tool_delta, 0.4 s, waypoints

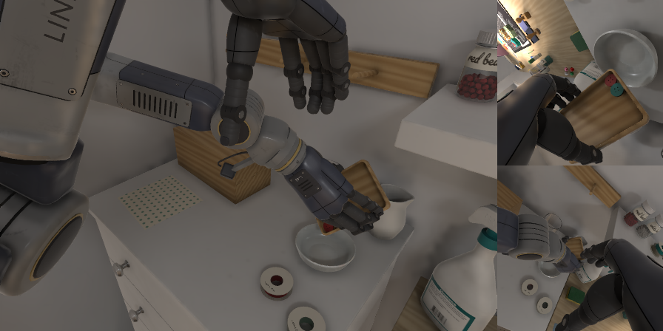R 23 115 286, 0 100 0, 68 0 73, 96, tips 15 -12 123, 21 106 124, 4 106 125, -13 107 122, -28 104 102. L 169 311 412, 77 37 52, -29 -53 80, 85, tips 15 2 125, 21 -98 126, 4 -98 125, -13 -93 122, -28 -94 107. Camera 453, 0 52 85, 100 0 0

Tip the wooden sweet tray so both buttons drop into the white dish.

R500500500500500500500 L503492493478492508486t501478501i500514502m500507500r500500500l500498500
